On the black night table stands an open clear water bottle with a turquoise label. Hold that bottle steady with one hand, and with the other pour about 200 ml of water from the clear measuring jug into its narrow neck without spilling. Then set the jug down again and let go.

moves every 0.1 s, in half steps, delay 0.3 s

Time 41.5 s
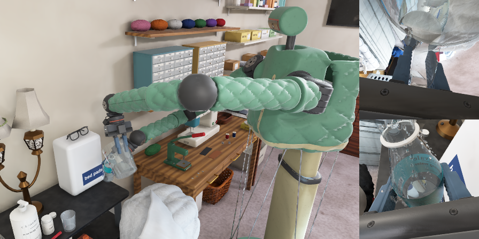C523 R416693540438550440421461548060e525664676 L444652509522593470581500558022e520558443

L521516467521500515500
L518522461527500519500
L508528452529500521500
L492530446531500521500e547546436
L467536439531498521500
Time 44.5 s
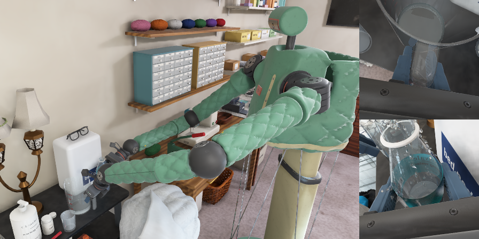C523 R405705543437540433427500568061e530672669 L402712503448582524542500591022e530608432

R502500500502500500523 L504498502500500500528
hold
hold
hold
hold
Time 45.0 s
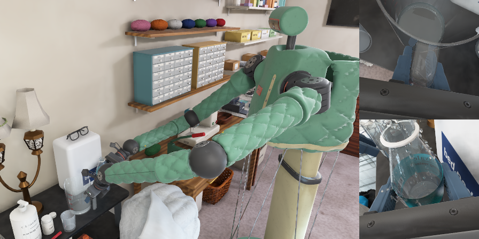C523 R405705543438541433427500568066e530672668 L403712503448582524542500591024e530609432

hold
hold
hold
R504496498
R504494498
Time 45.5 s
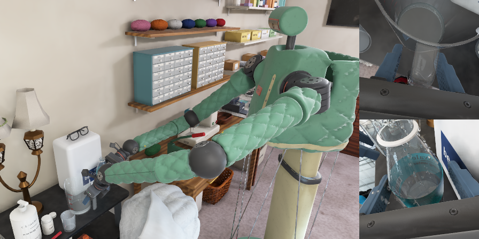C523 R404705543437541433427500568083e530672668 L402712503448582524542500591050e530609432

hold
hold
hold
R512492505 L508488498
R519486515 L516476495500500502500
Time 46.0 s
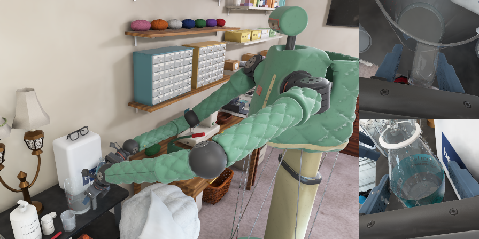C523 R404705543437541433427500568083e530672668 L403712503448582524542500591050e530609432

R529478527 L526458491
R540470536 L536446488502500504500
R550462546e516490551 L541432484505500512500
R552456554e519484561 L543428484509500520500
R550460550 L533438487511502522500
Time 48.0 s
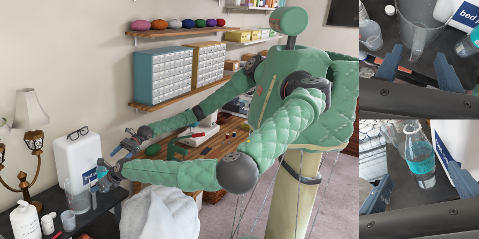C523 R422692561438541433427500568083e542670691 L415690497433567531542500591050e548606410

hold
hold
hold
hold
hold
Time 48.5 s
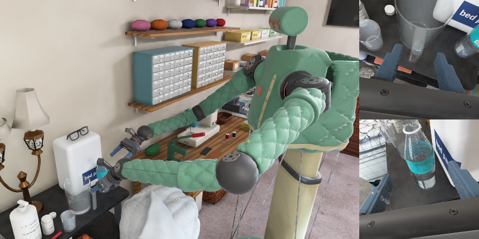C523 R422692561438541433427500568083e542670691 L415690497433567531542500591050e548606411

hold
hold
hold
hold
hold
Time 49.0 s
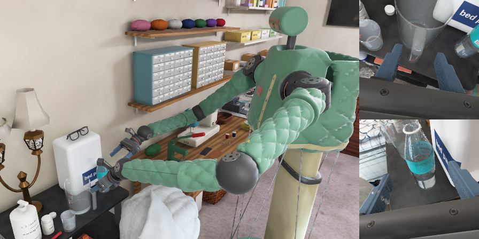C523 R422692561438541433427500568083e542670691 L414690497433567531542500591050e548606411

hold
hold
hold
hold
hold
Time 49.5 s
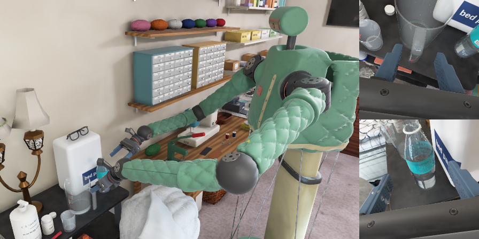C523 R422692561438541433427500568083e542670691 L415690497433567531542500591050e548606411

done
